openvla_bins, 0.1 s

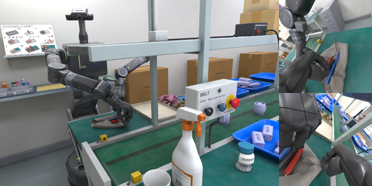R -74 153 1039, 7 96 28, 95 -14 27, 0, tips 16 36 123, 23 47 124, 5 43 123, -10 43 56, -22 42 51. L -136 97 1152, 5 96 26, 16 -27 95, 0, tips 16 -41 123, 23 -55 125, 6 -54 124, -10 -40 65, -21 -39 58. Base. Camera 461, -5 -96 -27

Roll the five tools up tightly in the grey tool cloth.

128 128 128 128 128 128 0 128 128 128 128 128 128 128 128 128 128 128 128 128 128 128 128 129 128 128 118 125 11 128 128 128 128 128 128 128 128 128 128 128 128 128 128 128 128 128 128
